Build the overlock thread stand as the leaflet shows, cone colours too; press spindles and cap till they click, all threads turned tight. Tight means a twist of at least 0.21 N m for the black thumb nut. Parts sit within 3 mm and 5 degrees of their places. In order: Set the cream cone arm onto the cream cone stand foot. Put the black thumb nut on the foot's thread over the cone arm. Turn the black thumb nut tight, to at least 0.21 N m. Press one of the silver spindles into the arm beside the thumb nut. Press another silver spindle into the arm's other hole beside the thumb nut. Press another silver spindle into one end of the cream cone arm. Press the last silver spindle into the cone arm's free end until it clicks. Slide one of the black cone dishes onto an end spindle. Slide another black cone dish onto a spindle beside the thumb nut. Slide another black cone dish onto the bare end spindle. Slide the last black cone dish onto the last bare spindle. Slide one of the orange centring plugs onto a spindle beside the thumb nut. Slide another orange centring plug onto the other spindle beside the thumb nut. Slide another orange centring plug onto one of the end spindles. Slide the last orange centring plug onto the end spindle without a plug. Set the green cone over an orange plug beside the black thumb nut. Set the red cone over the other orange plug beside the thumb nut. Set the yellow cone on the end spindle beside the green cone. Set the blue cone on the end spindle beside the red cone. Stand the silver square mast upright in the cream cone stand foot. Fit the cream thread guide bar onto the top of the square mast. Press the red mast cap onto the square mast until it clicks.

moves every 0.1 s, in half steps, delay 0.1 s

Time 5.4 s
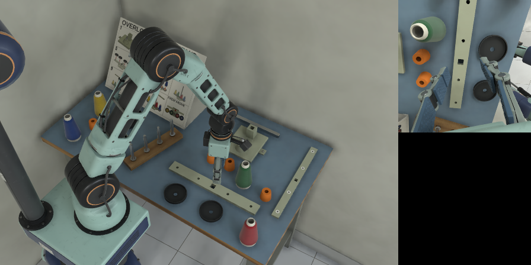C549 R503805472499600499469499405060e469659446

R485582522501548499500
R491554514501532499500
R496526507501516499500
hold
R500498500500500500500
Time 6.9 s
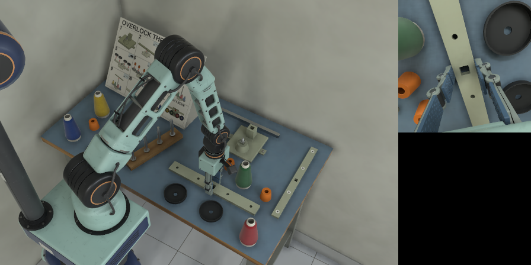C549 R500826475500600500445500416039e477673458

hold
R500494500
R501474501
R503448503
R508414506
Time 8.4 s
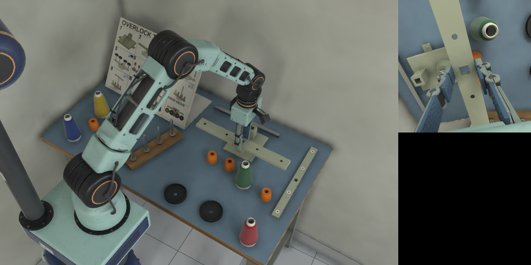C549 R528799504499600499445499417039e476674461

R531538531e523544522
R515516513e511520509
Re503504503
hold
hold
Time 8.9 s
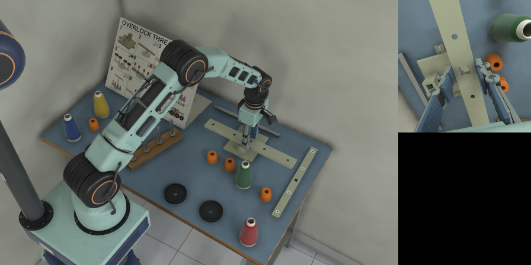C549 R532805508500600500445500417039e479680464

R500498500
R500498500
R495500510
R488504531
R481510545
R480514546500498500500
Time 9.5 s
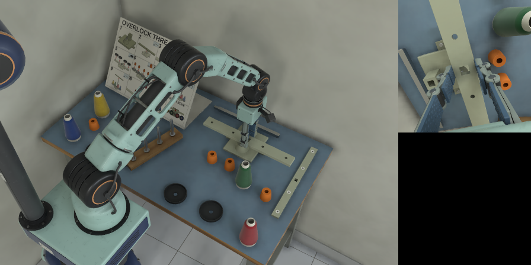C549 R530806514500600500445500417039e478683467

R486522535
R495530518
R498532504
R500524500
R499516499
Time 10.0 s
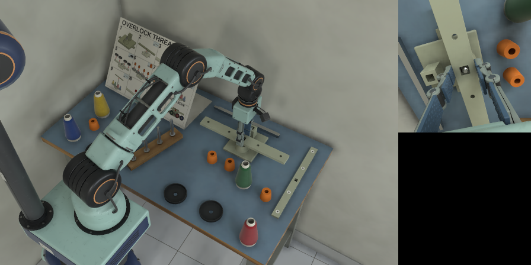C549 R528814518499600500445500416039e478689471

R500516500
R500512500
hold
R500502500
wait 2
R500502500500500500512
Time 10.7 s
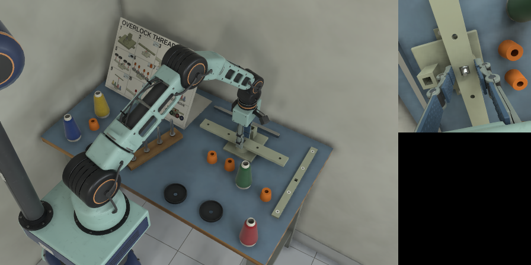C549 R528816518499600500445500416039e479690472

R500498500
R500480500
R494460500500498500500
R470456503500484500500
R440462509500470500500
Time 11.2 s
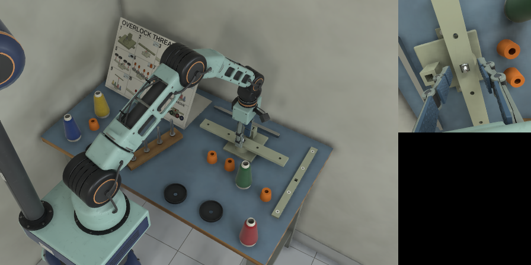C549 R527811518500600500447500415052e476685470

R408468515500454500500
R389472516500442500500e458448490
R376474517499436501500
R373472517499436501500
R376472517499438501500
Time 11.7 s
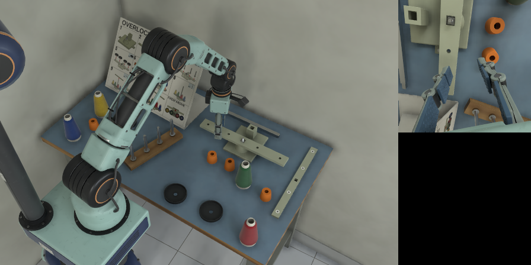C549 R499802522500600500493500400052e464671468

R378472516499438501500
R375470518500436503500
R378472518499438501500
R376476517500436500500
R376486517500436500500
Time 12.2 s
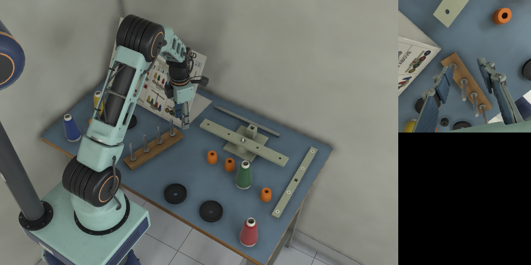C549 R465795527500600500550500414052e450662467

R375502518500436503500
R378520518499438501500e475512526
R379536517499438501500
R381546516500440503500
R386552516501442501500
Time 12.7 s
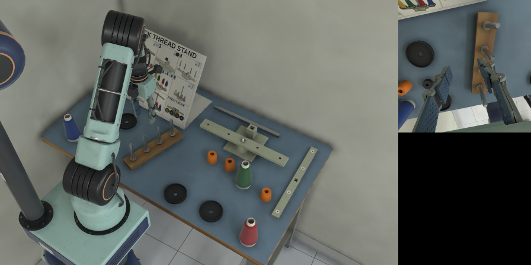C549 R432799532501600499590499457052e441666475

R391556515501444501500
R395558513501448501500
R406556514501452501500
R433540510500464500500
R456526506500478500500
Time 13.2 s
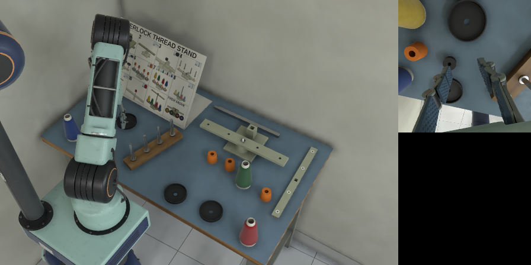C549 R404814536500600500600500505052e430678486

R479512504501490501500
hold
hold
hold
R497522497500494500500
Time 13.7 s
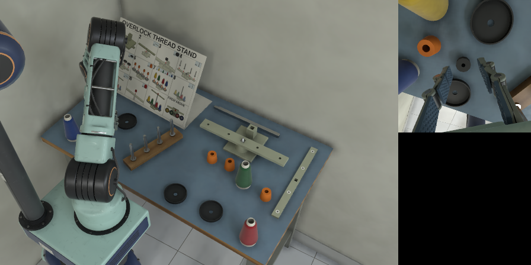C549 R400816536500600500599500511052e429679488

R495544494500488500500
R496546496
R499534499500496500473
R500518500
hold
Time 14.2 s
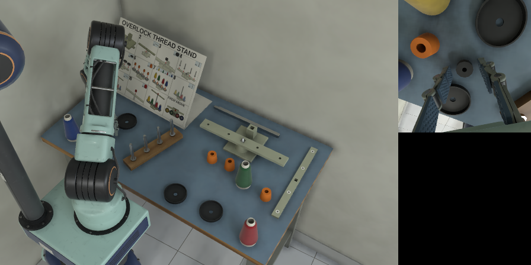C549 R399825535500600499598500518049e427685491

hold
hold
hold
R501496499
R507480499500498500500
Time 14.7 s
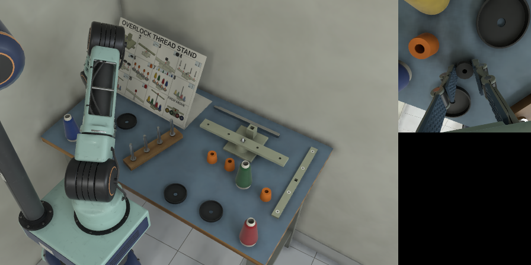C549 R399825536500600500598500518030e427685491

R520462498500494500500
R547446495500486500500
R573438490500478500500
R594430486499474501500
R600430486499472501500e585460445
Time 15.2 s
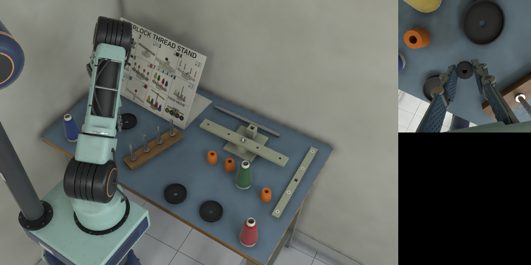C549 R412813534500600501595500530030e439674482

R604430488499468501500
R605436487500468500500
R609444485500468500500
R612456485499466499500
R618472486497464500500
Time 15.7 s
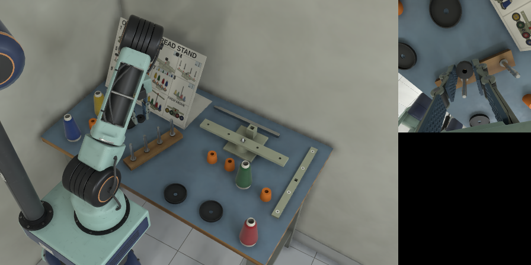C549 R441795530500600501583500556030e459666466

R621486486500462500500
R625504484500462500500
R619518484500464500500
R622524484500462500500
R622524484501462499500e566540471
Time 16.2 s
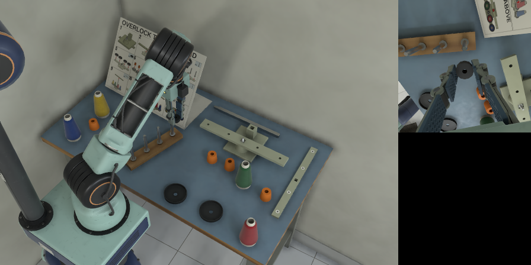C549 R473795526499600500559501581030e477672456

R622524484501464499500e563544471
R624524483501464499500e559548472
R621524486501464499500e552550473
R619524484500464497500e549554476
R612524485500466497500
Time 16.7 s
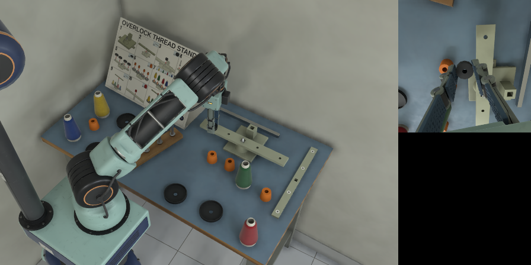C549 R506801521499600500528500596030e493686449

R602520487501468499500
R575514490501476499500
R550510495501484499500
R523506498
hold
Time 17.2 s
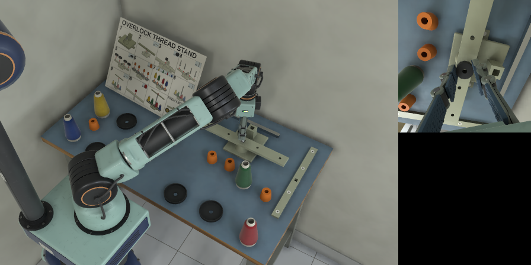C549 R528806518500600500506500600030e499695446

hold
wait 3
R499500501
hold
hold
hold
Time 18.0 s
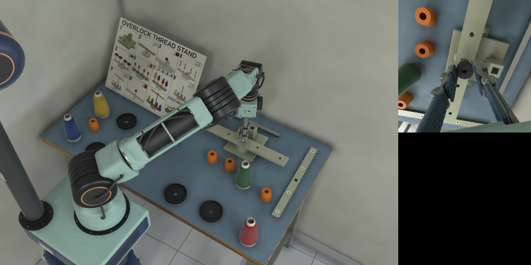C549 R528806519500600500506500600030e499695446

R499508499499500499500
R497516497
R497520500
R500518500
R500516500
R500514500501500499500
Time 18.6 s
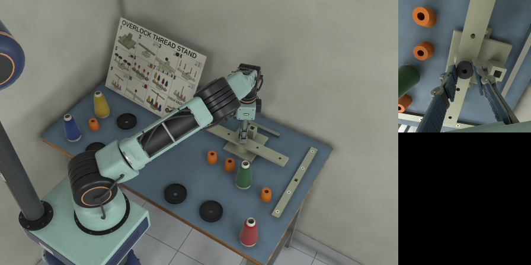C549 R527810518501600500506500600030e499697448

R500508500
R500502500
R500502500
hold
R500502500500508500506
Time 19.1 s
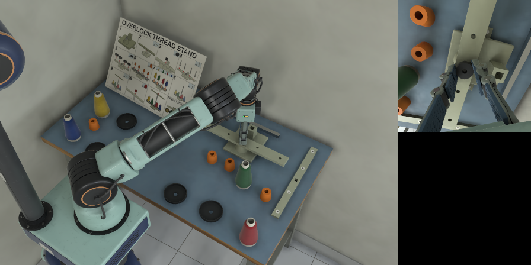C549 R527811518501600500506500600030e499697448

R500502500500548500500
R500502500500590500500
R500502500500610500500
R500502500501614499500e484484518
R499502499501614499500
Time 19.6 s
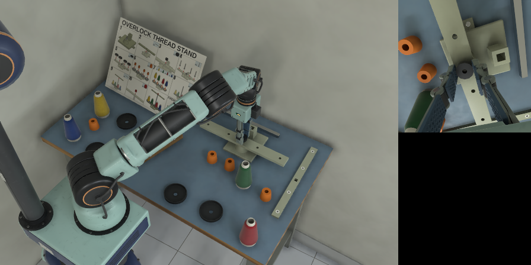C549 R527811518501600500574499567030e496693452

R499502499501614499500
R499502499500616500500
R499502499500616500500
R499502499500616500500
R499502499500614500500
